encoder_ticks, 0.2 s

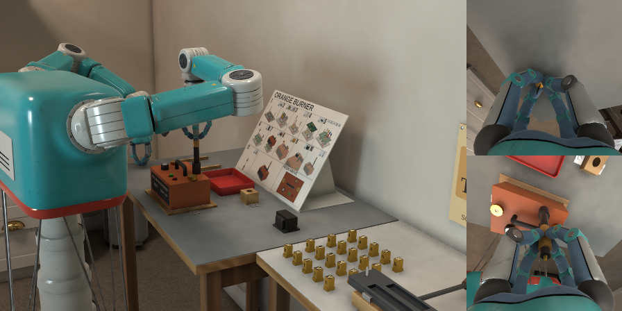R joints 94 39 -65 106 -80 99 32, 392 -75 198, -1 -2 -100, -57 -82 2, 10, tips 0 -10 122, 11 0 122, 0 13 123, -12 0 122. L joints 82 73 -97 117 -94 64 -13, 400 303 14, 1 0 -100, 26 -97 1, 3, tips 0 4 121, 11 0 123, 0 -13 123, -5 0 121. Torso joints 389. Base. Camera -453 -1443 638, 55 78 -30, 81 -58 0
3118,2491,1310,3252,1140,3169,2412,10,0,-10,122,11,0,122,0,13,123,-12,0,122,2986,2876,944,3384,977,2771,1895,3,0,4,121,11,0,123,0,-13,123,-5,0,121,389,0,0,2048

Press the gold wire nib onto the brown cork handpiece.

3102,2489,1300,3261,1122,3157,2416,0,0,14,104,-20,4,97,0,-25,89,20,4,97,2986,2876,944,3384,977,2770,1895,0,0,-16,105,-23,-1,93,1,23,93,25,0,93,389,0,0,2048
